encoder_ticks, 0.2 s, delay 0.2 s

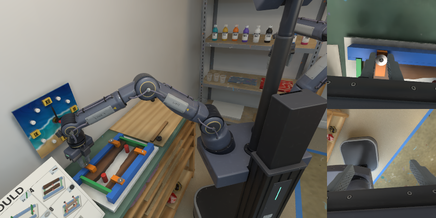R joints -19 -11 -16 100 -23 91 3, 312 -316 1136, 0 0 -100, 0 -100 0, 110. L joints 85 32 -18 55 18 71 -50, 45 784 949, 7 8 -99, 78 -63 1, 22. Torso joints 496. Base. Camera -591 507 1591, 82 -12 -56, -20 -98 -7
1831,1925,1867,3188,1787,3088,2084,110,3011,2414,1845,2670,2253,2851,1482,22,496,0,0,2048

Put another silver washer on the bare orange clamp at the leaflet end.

1831,1925,1867,3188,1787,3088,2084,110,3010,2417,1846,2675,2253,2845,1481,33,496,0,0,2048
